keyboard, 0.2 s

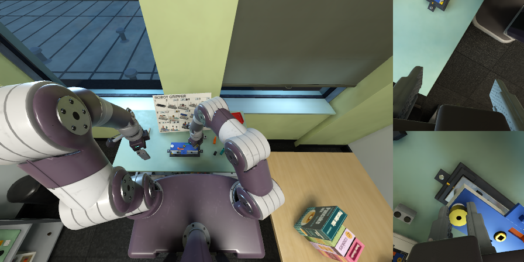R -2 811 397, 0 100 0, -68 0 -73, 23. L -243 567 265, 0 100 0, 33 0 -94, 94. Base. Head 0 58. Camera 916, 0 85 53, 100 0 0

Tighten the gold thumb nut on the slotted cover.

R> e1 x23
